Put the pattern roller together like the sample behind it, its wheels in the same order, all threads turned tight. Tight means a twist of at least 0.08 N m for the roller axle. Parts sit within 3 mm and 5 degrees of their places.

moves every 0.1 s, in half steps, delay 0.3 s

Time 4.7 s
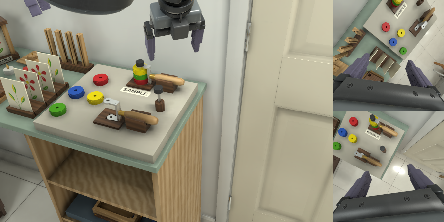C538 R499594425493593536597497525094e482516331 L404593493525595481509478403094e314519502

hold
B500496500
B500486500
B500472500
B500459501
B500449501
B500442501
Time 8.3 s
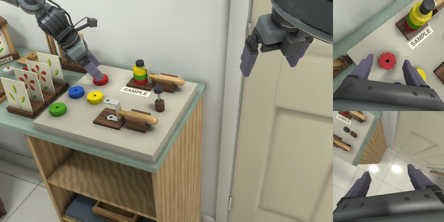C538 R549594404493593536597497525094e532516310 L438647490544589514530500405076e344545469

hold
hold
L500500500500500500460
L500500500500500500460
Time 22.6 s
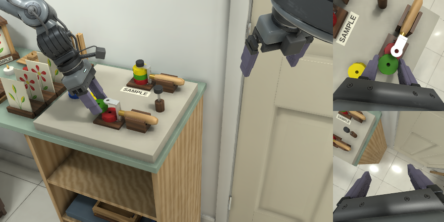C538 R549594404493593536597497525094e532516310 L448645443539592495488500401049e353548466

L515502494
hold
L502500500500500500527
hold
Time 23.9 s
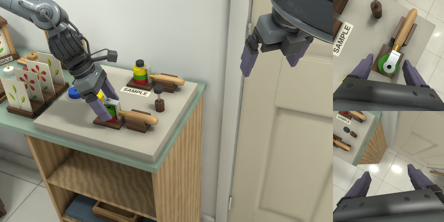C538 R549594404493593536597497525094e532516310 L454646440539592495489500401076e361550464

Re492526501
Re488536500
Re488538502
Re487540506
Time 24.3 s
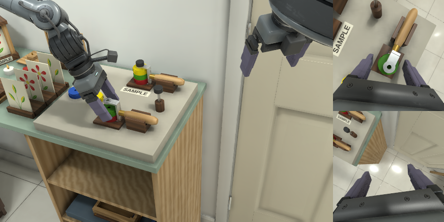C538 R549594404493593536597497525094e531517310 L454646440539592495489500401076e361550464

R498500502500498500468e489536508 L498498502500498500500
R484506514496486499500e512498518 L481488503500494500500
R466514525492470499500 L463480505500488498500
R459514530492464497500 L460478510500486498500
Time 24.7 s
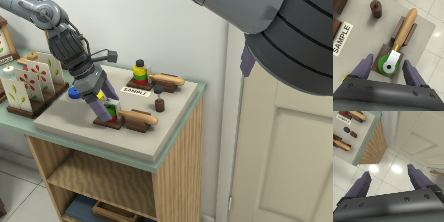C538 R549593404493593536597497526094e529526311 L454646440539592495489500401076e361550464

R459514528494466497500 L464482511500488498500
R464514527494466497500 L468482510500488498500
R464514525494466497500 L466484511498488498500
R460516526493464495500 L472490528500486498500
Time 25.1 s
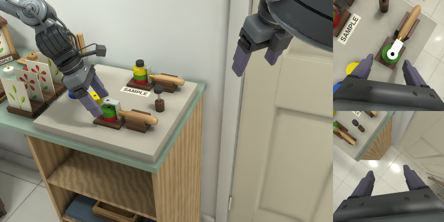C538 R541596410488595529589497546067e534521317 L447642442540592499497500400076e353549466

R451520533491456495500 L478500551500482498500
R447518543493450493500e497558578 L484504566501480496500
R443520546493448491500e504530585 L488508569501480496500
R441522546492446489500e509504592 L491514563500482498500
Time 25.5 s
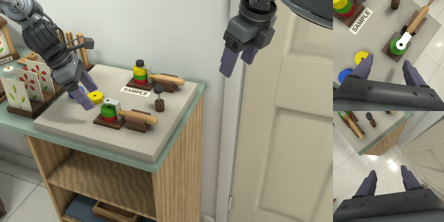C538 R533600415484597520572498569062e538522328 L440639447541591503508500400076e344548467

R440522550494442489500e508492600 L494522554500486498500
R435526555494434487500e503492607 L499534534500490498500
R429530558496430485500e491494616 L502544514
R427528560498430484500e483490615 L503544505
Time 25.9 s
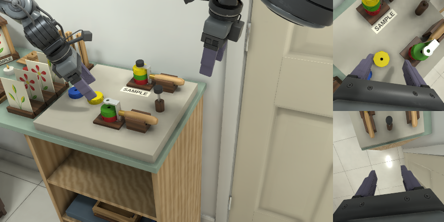C538 R520605426485599508538498592062e539529347 L438642461542590510522500403076e340547467

R433526557500434484500e480480606 L506534503
R449520545502450488500e482476584 L502520498
R465514529501468492500e491460563
R484508512501484496500e497468536
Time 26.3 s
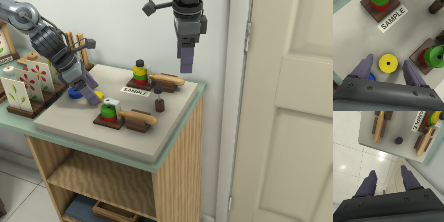C538 R504611439495600500485499599062e537528372 L439651465542590511525500403076e342549465

Re501486510
hold
hold
L500500502500500500460
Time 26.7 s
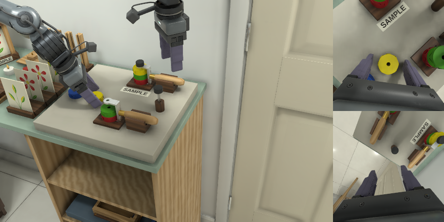C538 R498613445501600500465500594062e535521386 L439652465542590511525500403076e343551465

L500500502500500500460
L500500500500500500460
hold
L500500500500500500460
L500500500500500500460
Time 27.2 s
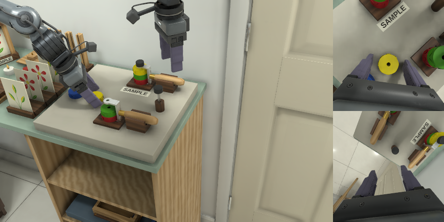C538 R498613445500600500465500594062e535520386 L439653465542590511525500403076e343551465

L500496500500500500490
L500480500500500500490
L501462496500502500490
L501452478500510500500
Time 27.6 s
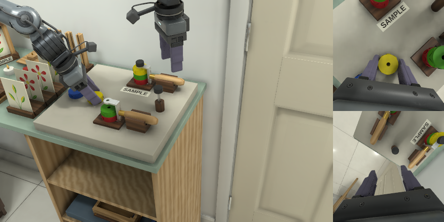C538 R498613445500600500465500594062e535520386 L439652465542590511525500403049e343551465

L500454458500520500500
L502468442500526500500
L506484434500530500500
L513494439500530500500
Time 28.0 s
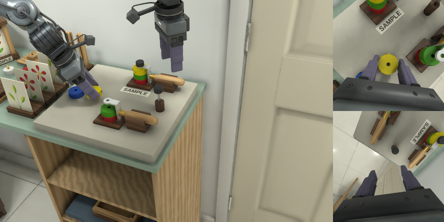C538 R498613445500600500465500594062e535520386 L439647464543590510524500403049e341548467

L517500450500528500500
L521502465500522500500
L521504481498514500500
hold
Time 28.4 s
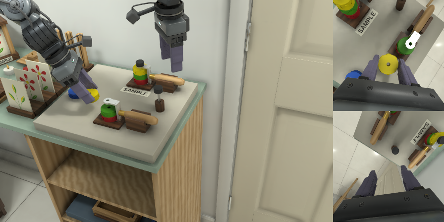C538 R498613444500600500465500594062e535520386 L440641449544590501500500400049e342546468

hold
L500500500
hold
hold
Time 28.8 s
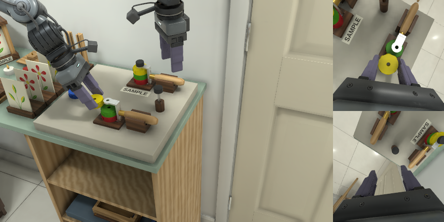C538 R498613445500600500465500594062e535520386 L444641444544590495489500401049e347547468

hold
L507500497
L515500494
L524500491
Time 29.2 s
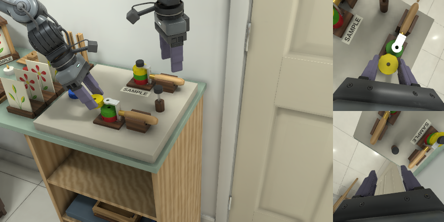C538 R498613445500600500465500594062e535520386 L444641444544590495489500401049e347547468

L528500490
L530500488
L528500488
L524500489
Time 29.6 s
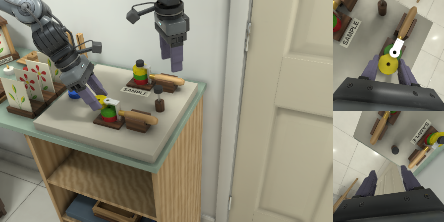C538 R498613445500600500465500594062e535520386 L448641443544590495489500401049e350548467

L515500494
L508500497
L502500500502500500527
L500500500
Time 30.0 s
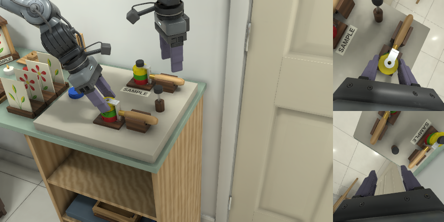C538 R498613445500600500465500594062e535520386 L454641440544590495489500401049e356549466

hold
hold
hold
hold
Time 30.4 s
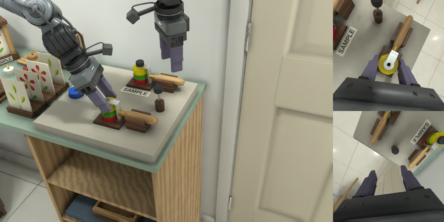C538 R498613445500600500465500594062e535520386 L454641440544590496489500401053e357549465

hold
hold
L482492501
L461484504
L444476512500500502500
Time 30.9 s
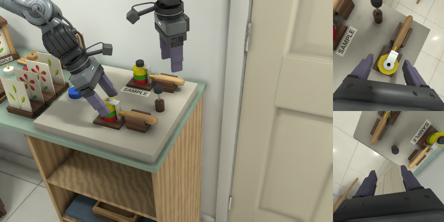C538 R498613445500600500465500594062e535520386 L454641440544590496489500401076e357549465

R498502502 L436470521
R485518506500510500500e492502515 L438466539
R470536512500520500500e483502532 L441464558
R459554518500528500500e473508545 L446462567500500502500
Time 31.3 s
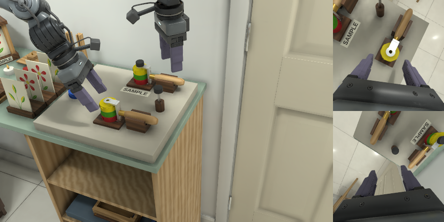C538 R498613445500600500465500594062e535520386 L447638441543590495489500401076e349547468

R455564520500532500500e466526541 L449462569
R466564511500524500500e468534528 L450464567
R483558506500512500500 L452466566
R498550502 L464472551
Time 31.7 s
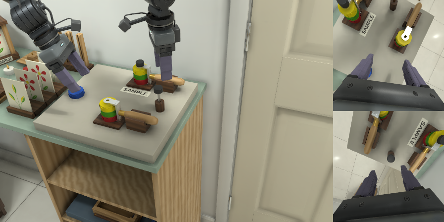C538 R491623448500600500481500598062e531521393 L432629455543590496489500401076e335538473

R500540500 L475482535500500502500
R500522498 L488492516
R500506500
hold
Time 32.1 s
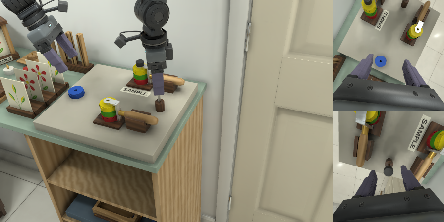C538 R488635449500600500490500599062e525528397 L423622468542591496489500401076e325530475

hold
R500500500500500500460 L500500500
R500500500500500500460
R500500500500500500460
hold
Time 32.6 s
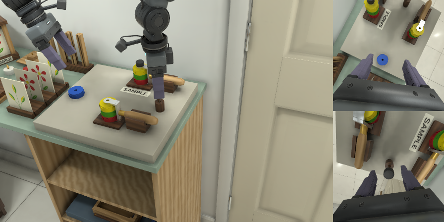C538 R488637449500600500490500599062e524530397 L422621469542591495489500401076e324528475

hold
R500500500500500500460
R500500500500500500466
hold
hold
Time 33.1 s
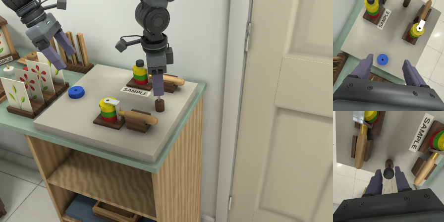C538 R488637449500600500490500599027e524530397 L422621469542591495489500401076e324528475

hold
R500496500
R500482500
R500464500
R500450500
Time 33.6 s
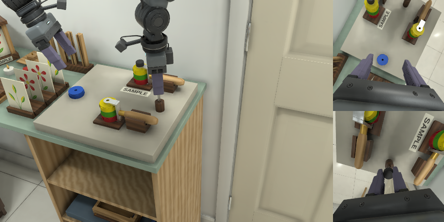C538 R488637449500600500490500599024e524530397 L422621469542591495489500401076e324528475

R498442500
R484436498500494502500
R465434493498484502500e505456519
R443456486498476500500e491458537
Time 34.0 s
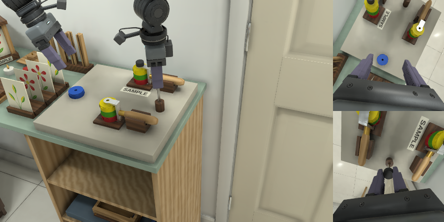C538 R488630449500600500489500599024e527526396 L422621469542591495489500401076e324528475

R426484481498470500500e475472547
R418498478496466499500e467488548
R420500480496466499500e461502545
R420500480498466502500e459492547
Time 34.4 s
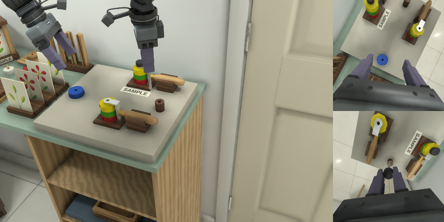C538 R480617447500600500479500598024e527518400 L422621469542591495489500401076e324528475

R424500481498468502500e457484548
R441500485498474500500
R459500488498484500500
R481500493500492500500
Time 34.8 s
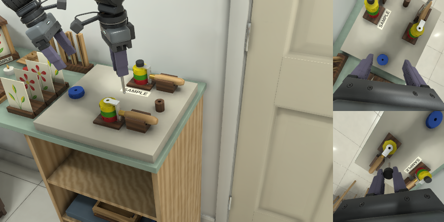C538 R462617442500600498454502589024e519516411 L422621469542591495489500401076e324528475

hold
hold
hold
R500508500
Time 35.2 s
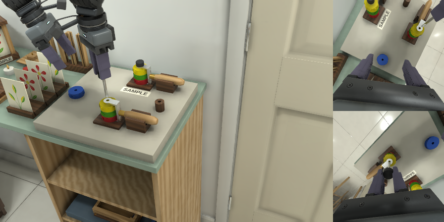C538 R453617440501600497442503581024e513516416 L422621469542591495489500401076e324528475

R500518500
R500522500
R500522500
R500528500
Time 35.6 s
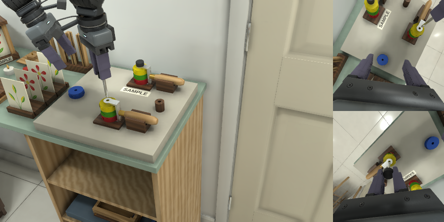C538 R453618440501600497442503581024e513516416 L422621469542591495489500401076e324528475

R500534500
R500536500
R500538500
R500538500
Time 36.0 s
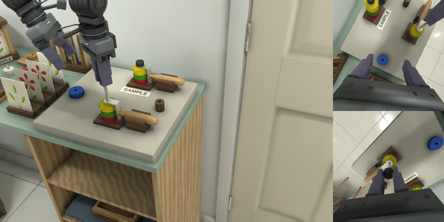C538 R453623440501600497442503581024e512519416 L422621469542591495489500401076e324528475

R500532500
R500526500
R500520500500508500500
R500510500500546500500
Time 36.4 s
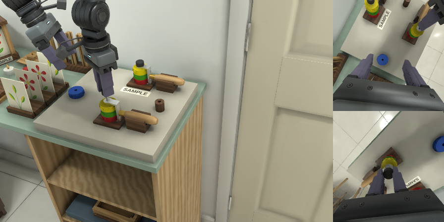C538 R453632440501600497442503581024e510524416 L422621469542591495489500401076e324528475

R500502500500586500500
R500502500500604500500
R500502500500608500500
R500502500500610500500
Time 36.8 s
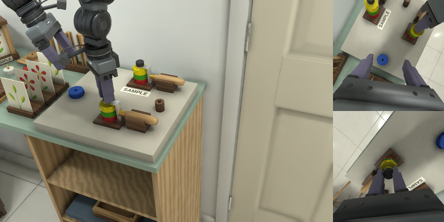C538 R453636440500600497448503585024e509527414 L422621469542591495489500401076e324528475

R500502500500610500500
R500502500500608500500
R500502500500608500500
R500502500500610500500
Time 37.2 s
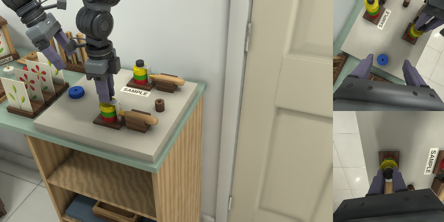C538 R453636440498600498534503594024e511534409 L422621469542591495489500401076e324528475

R500502500500610500500
R500502500500608500500
R500502500500608500500
R500502500500608500500
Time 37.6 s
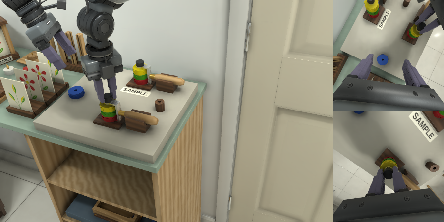C538 R453636440497600500592503538024e513540403 L422621469542591495489500401076e324528475

R500502500500610502500e494520485
R500502500500610502500e496506497
R500502500500608500500e497498506
R500502500500608500500e497498506
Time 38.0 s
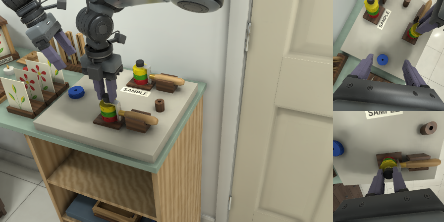C538 R453636440498600503591503458024e512546397 L422621469542591495489500401076e324528475

R500502500500610502500e497496508
R500502500500610500500e498490514
R500502500500608500500e497484520
R500502500500608500500e497484518
